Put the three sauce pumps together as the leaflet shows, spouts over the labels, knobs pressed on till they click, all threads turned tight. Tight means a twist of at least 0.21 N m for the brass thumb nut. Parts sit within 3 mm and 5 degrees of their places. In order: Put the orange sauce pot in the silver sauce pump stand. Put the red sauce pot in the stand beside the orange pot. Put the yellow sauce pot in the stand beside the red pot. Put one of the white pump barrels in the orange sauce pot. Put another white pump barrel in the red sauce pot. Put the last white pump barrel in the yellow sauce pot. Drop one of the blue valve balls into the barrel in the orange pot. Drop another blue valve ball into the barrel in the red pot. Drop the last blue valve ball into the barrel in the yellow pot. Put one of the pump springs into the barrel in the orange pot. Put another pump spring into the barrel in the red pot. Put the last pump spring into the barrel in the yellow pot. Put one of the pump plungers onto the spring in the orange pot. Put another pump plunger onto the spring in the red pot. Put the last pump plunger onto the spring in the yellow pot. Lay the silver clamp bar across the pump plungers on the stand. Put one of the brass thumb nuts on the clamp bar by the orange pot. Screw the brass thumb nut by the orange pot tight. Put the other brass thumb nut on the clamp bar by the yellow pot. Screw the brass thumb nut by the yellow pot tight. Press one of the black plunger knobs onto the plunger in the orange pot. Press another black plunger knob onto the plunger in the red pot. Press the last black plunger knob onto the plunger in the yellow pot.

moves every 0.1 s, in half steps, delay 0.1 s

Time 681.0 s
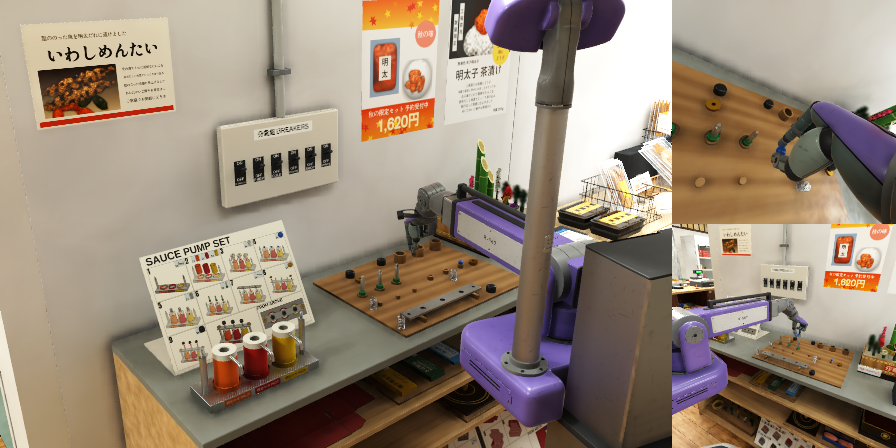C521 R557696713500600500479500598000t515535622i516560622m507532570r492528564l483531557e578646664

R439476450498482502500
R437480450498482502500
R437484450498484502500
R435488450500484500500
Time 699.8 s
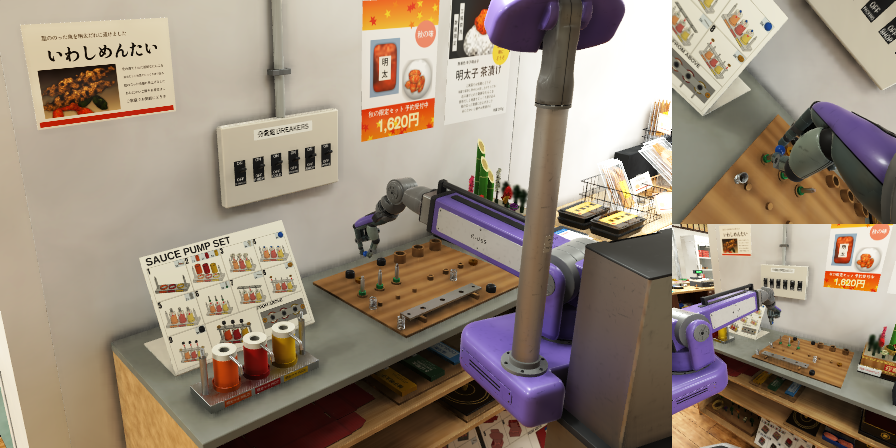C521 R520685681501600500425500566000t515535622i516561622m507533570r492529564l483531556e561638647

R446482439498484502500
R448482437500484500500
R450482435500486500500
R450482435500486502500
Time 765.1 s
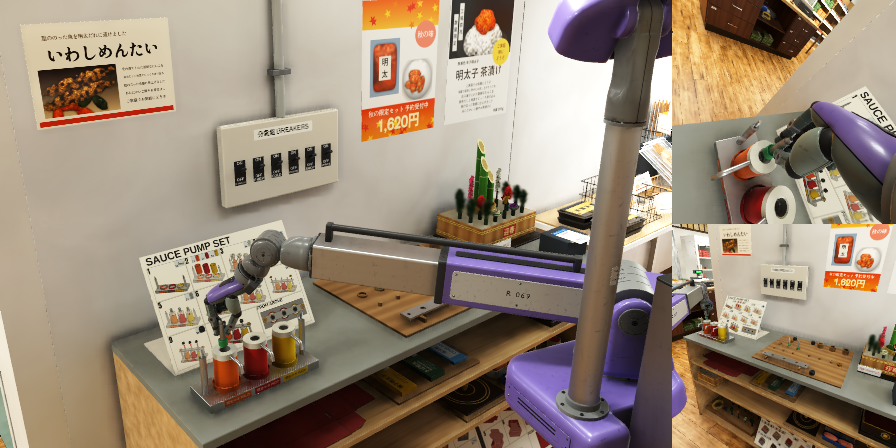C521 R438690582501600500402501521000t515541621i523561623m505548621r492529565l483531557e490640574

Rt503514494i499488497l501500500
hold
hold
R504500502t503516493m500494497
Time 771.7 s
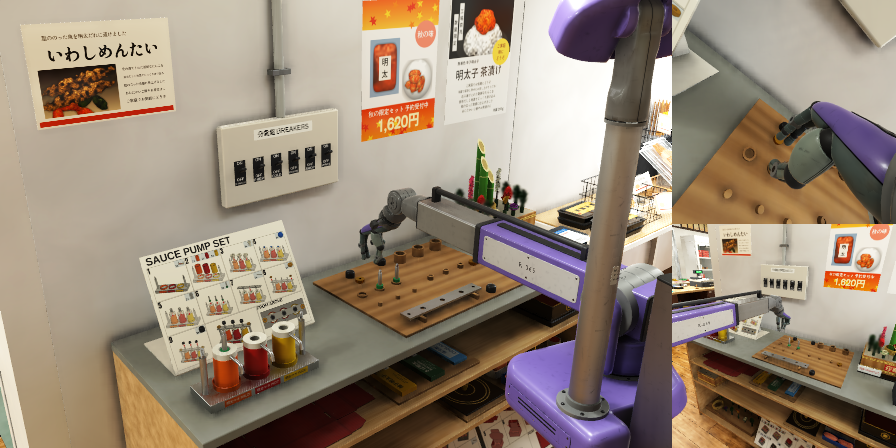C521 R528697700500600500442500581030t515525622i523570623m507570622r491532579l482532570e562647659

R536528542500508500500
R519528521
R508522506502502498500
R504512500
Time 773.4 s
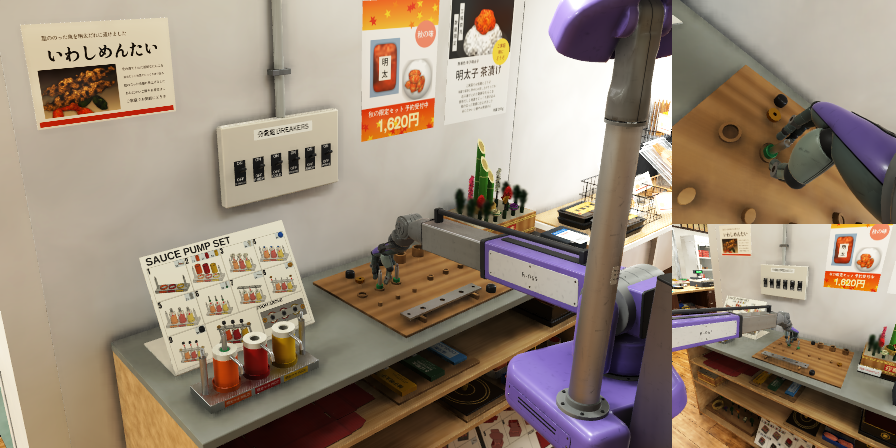C521 R535719710500600500447500585030t515525622i523570623m507570622r491532579l482532570e566666667

hold
Rt500501500m500499500
Rt500504500i500496500m500496500
hold
Rt500504500m500496500
Rt500503500i500496500m500496500
Rt500503500i500496500m500496500
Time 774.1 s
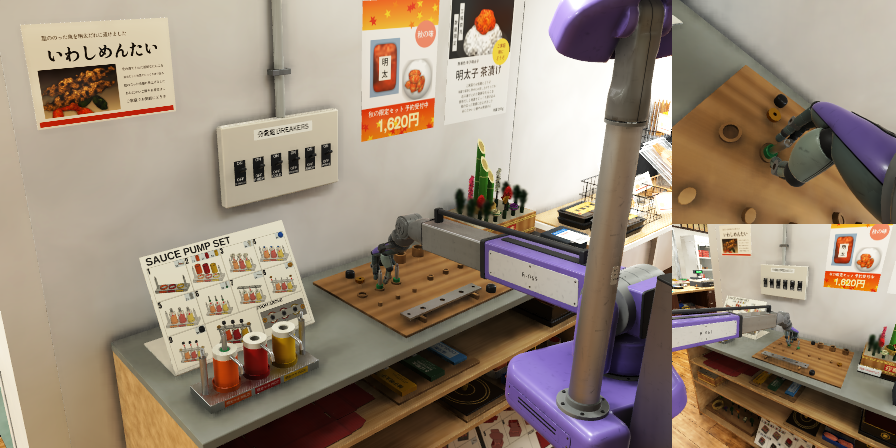C521 R535719710500600500447500585022t515529622i523566623m507566622r491532579l482532570e566666667

Rt500503501i500496500m500496501
Rt500504500i500496499m500496500
Rt500504500i500496499m500496500
Rt500505500m500495500
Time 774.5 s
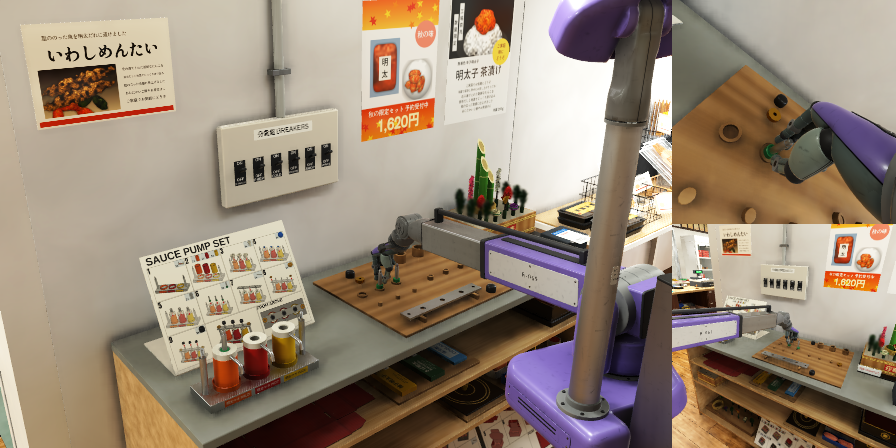C521 R535719710500600500447500585014t515532622i523562623m507562623r491532579l482532570e566665667

Rt500504500i500499500m500495500
Rt500504500m500495500
Rt500499500i500504501m500495500
Rt500501500i500502501m499500500
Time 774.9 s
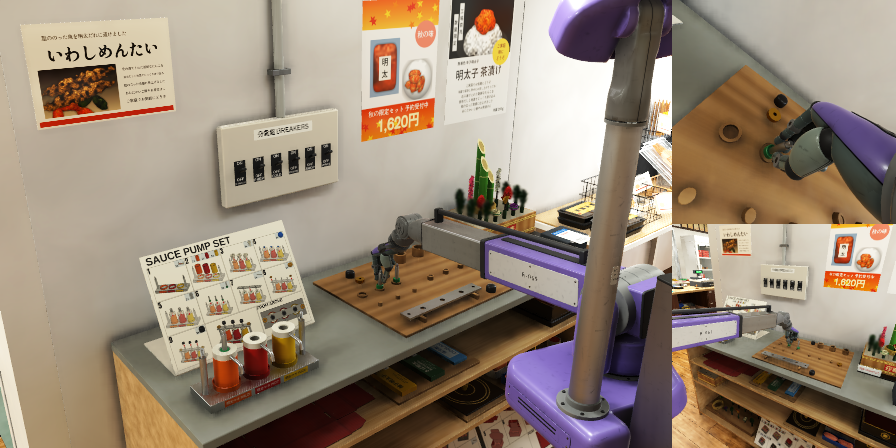C521 R535719710500600500447500585006t515537622i523560622m507556623r491532579l482532570e566665667

Rt501508497i500498500m499498499r500499497l500500499
Rt502517493i499492498m499494496r500499496l501499497
Rt503520491i499490497m499491495l501499496
Rt503516493i498489497r500499496l502499496
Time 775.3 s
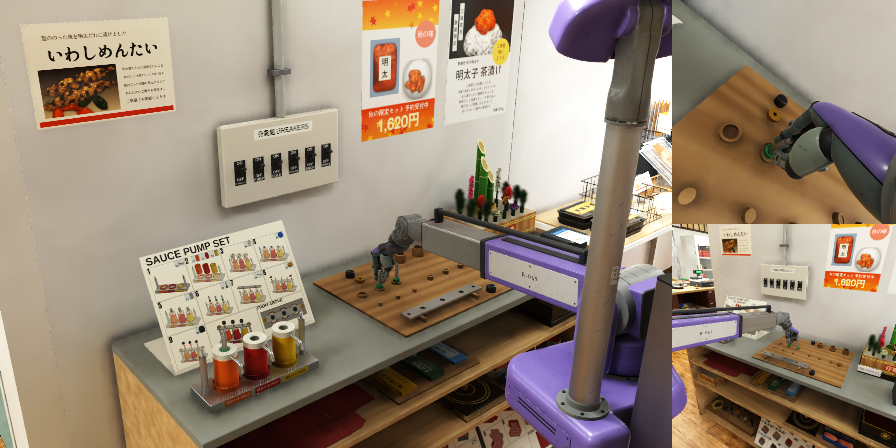C521 R535719710500600500447500585001t515541621i524562623m506552622r491531577l482532568e566666667

Rt503514494m500495498r500499496l502499496
Ri498488497r500499496l501500496
Rr500499496l501499496
Rr500499496l500500497
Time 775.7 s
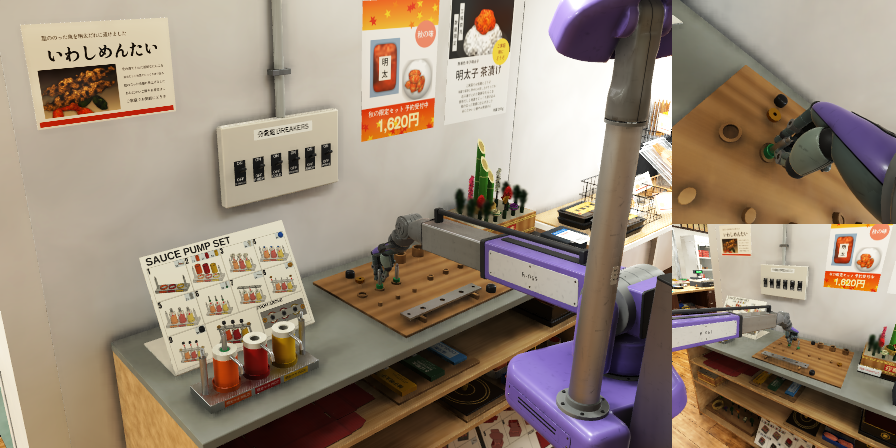C521 R535719710500600500447500585000t514542620i524562623m506550621r491530573l484530563e566666667

Rt503515494m500495498r500499496l500500497
Ri497488497r500499496
R502488498t504516493r500499496l500500498
R502472498t504517493m499494497r500500496l500501498
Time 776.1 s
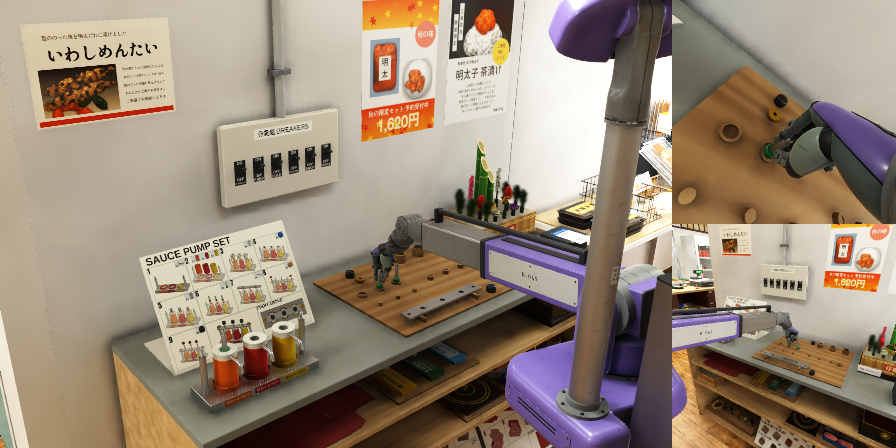C521 R535719710500600500447500585000t514541621i524561623m506549621r492529569l483530559e566666667

R497456490500498500500
R485450475500494500500
R471448454500492500500r500500497
R458442435500488502500
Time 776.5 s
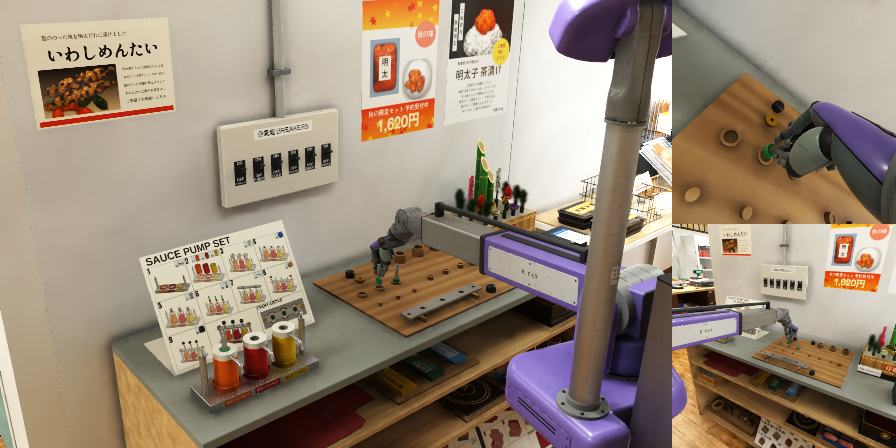C521 R535713709500600500447500585000t515541621i523561623m506549621r492529566l483531557e565660666

R449438421500486502500
R447438417500484500500
R443444414500484500500
R441448412498482500500
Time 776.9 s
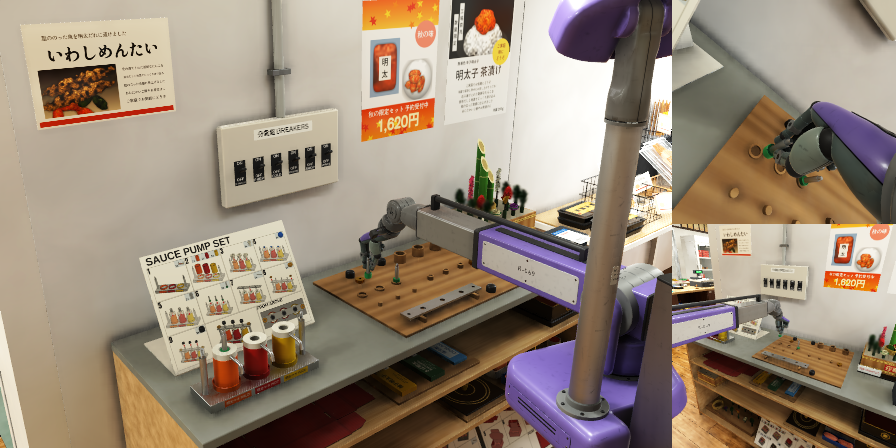C521 R526702697500600500440500580000t515541621i523561623m506549621r492529565l483531556e559650654

R439458410498482500500
R437468408500482500500
R437478406500484502500
R436482404498484502500
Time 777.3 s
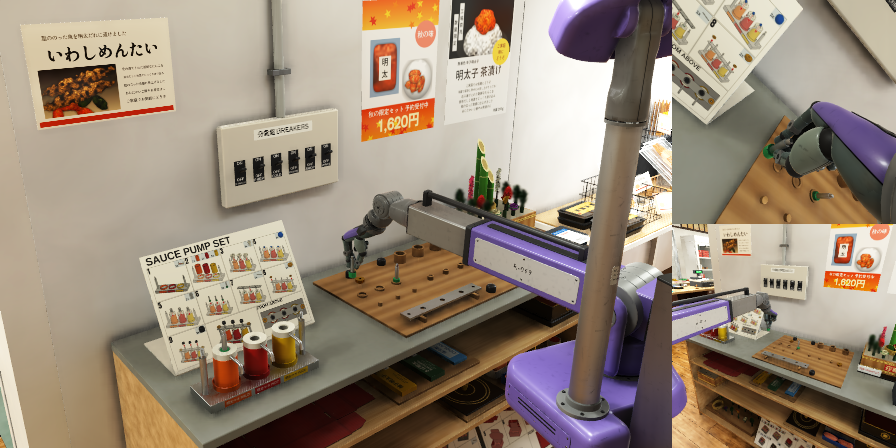C521 R512693677501600501430500571000t515541621i523561623m506549621r492528565l483531556e551643641

R435484406498482500500
R435482406498482500500
R436480404500482502500
R437480406500484502500
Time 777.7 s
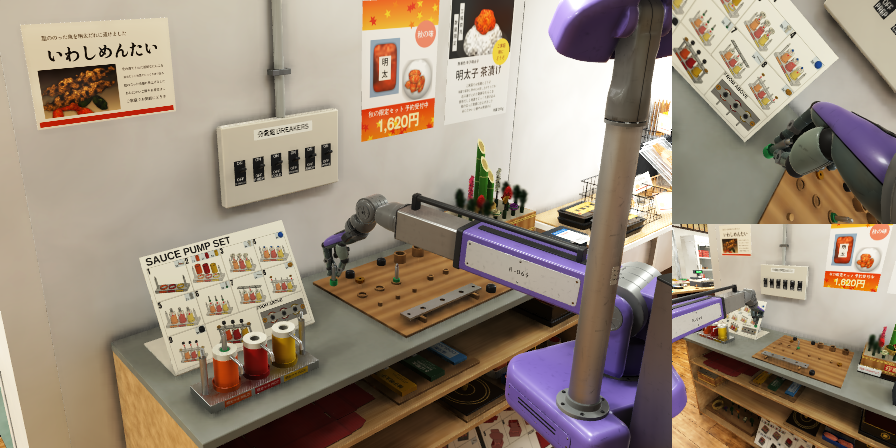C521 R499690659501600500422500563000t515541621i523561623m506549621r492528565l483531556e541641627

R435482406500484500500
R436484404498482500500
R436486404498482500500
R435488406498482502500
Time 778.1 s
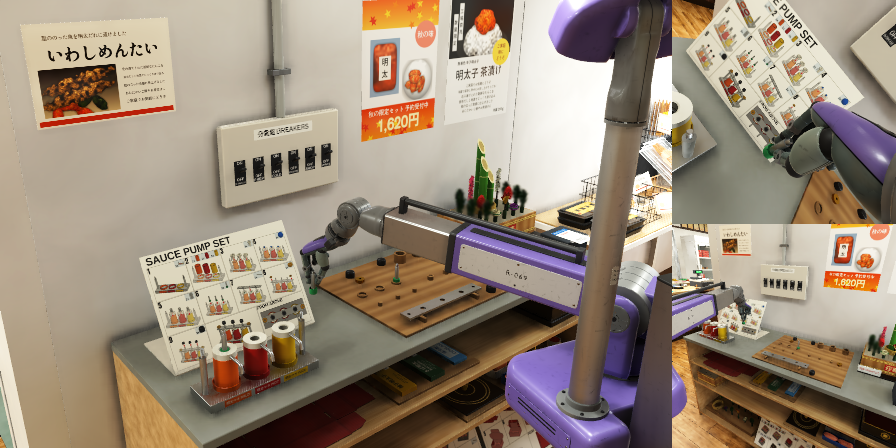C521 R486687640501600501416500554000t515541621i523561623m506549621r492528565l483531556e532638614

R433490406500484502500
R435492406500484502500
R434492404500484500500
R435494406498482500500
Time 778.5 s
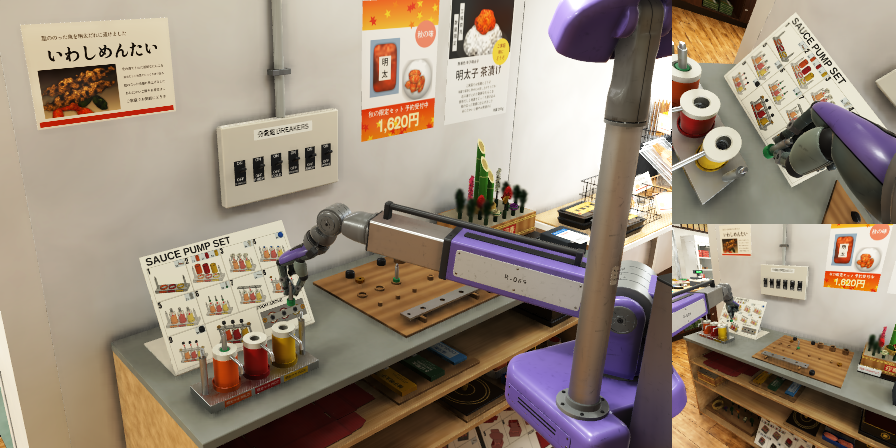C521 R474685623501600501411500545000t515541621i523561623m506549621r492528565l483531556e521637600

R437496408498482502500
R439498412498484502500
R448502425500488502500
R461508442500490500500
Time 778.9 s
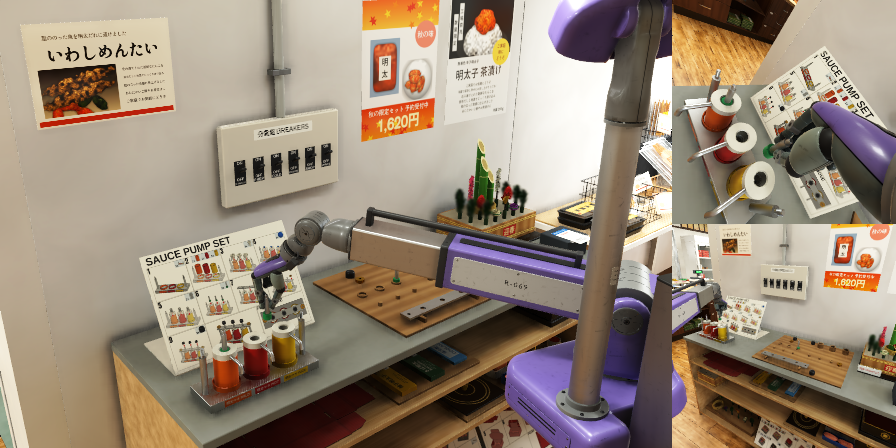C521 R460685603501600501406500533000t515541621i523561623m506549621r492528565l483531556e511636588

R478516465
R491524483498496502500
R500522496
R504512500
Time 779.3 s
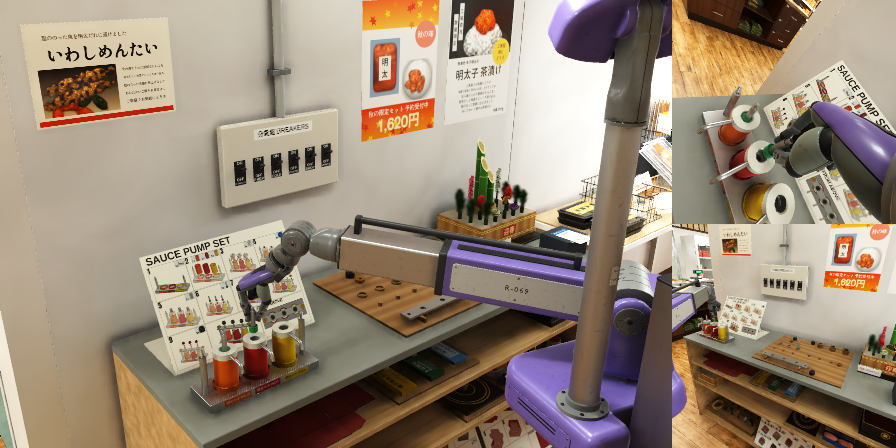C521 R454687595501600501404501529000t515541621i523561623m506549621r492528565l483531556e505639583

hold
hold
hold
R502500502
R504504502
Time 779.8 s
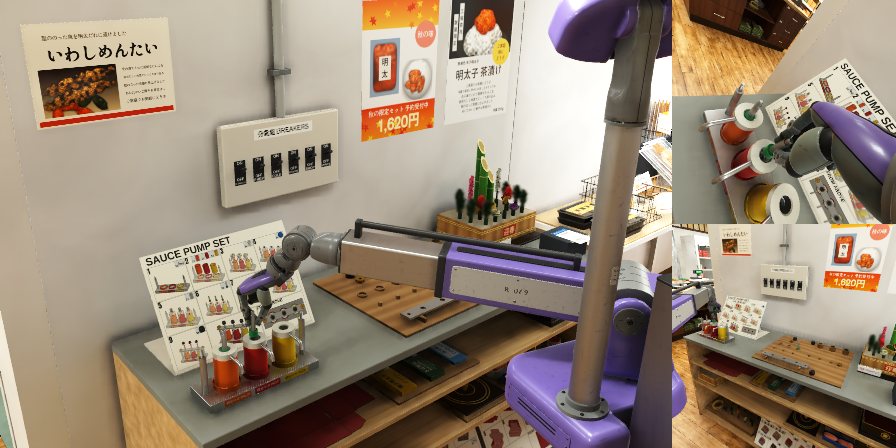C521 R454690595500600500404500528000t515541621i523561623m506549621r492528565l483531556e506641583

R504508502
R504510500
R502510500
R502510500
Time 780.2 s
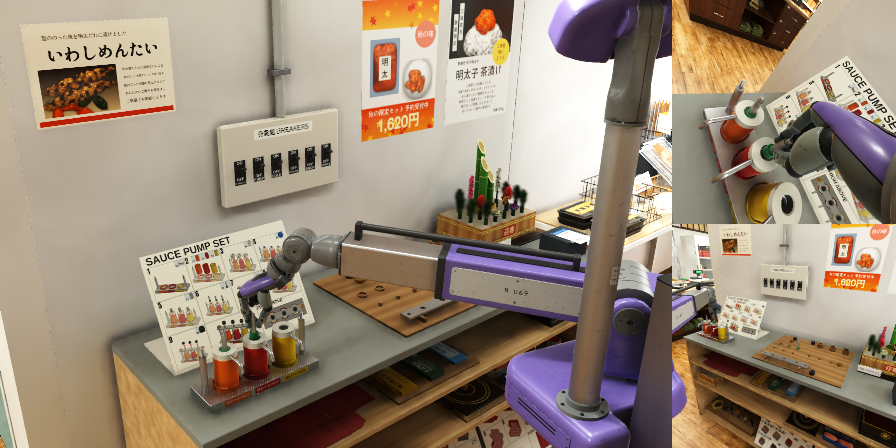C521 R454692595500600500404500528000t515541621i523561623m506549621r492528565l483531556e506642583

R502510500
R502510500
R502510500
R502510500
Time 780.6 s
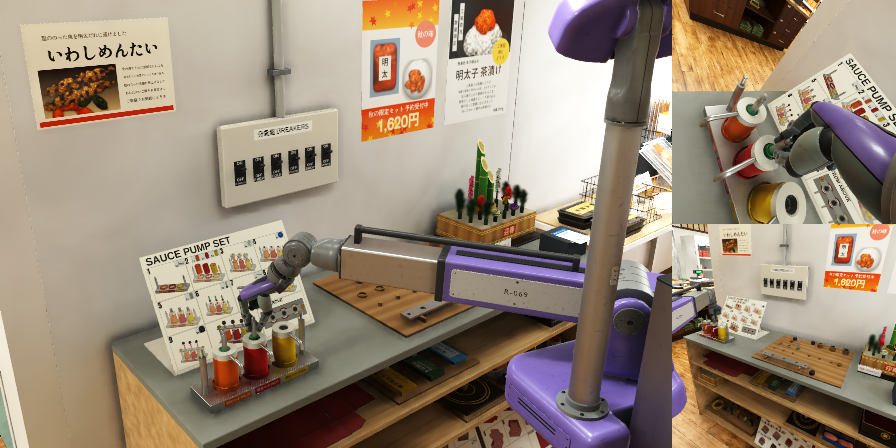C521 R454695595500600500404500528000t515541622i523561623m506549621r492528565l483531556e506644583

R502508500
hold
R502498500
hold
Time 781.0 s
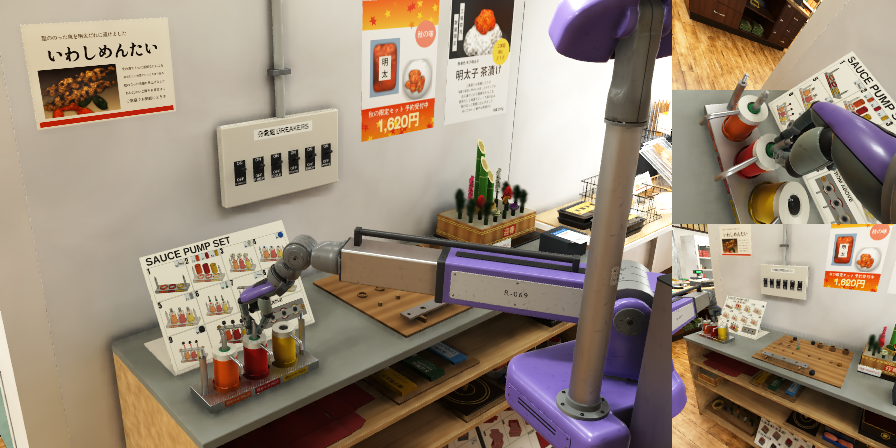C521 R454696595500600500404500528000t515541621i523561623m506549621r492528565l483531556e506646583

hold
hold
hold
hold
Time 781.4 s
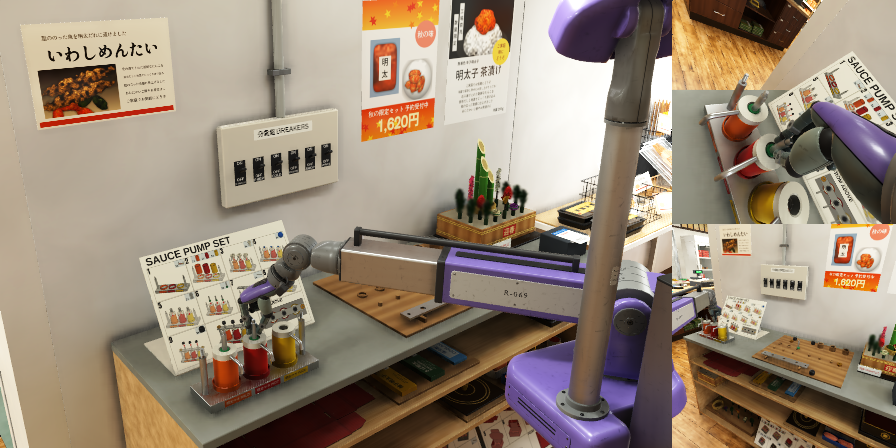C521 R454696595500600500404500528000t515541621i523561623m506549621r492528565l483531556e506646583

Rt504514494i499490498m499496498
R502500500t501506498i499496499m500498499r500500499
Rt500499500i500501500m500501500r500501500
R502498500r499500500
